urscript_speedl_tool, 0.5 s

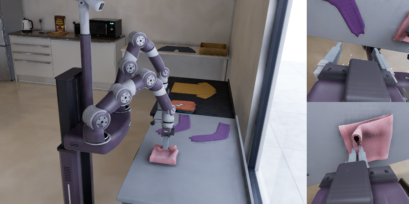R 101 858 1459, -4 98 -18, -17 -18 -97, 10. L 75 702 1727, 0 100 0, -19 0 -98, 94. Base. Camera 1723, 1 37 93, 100 -4 0

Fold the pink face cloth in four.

speedl(in_tool([-0.002, -0.026, 0.006, -0.01, 0.01, 0.00]), a=5) # right
rq_move(170) # right
speedl(in_tool([0.000, 0.001, 0.000, 0.00, 0.00, 0.00]), a=5) # left
rq_move(1) # left
set_base([0.000, 0.000, 0.000])
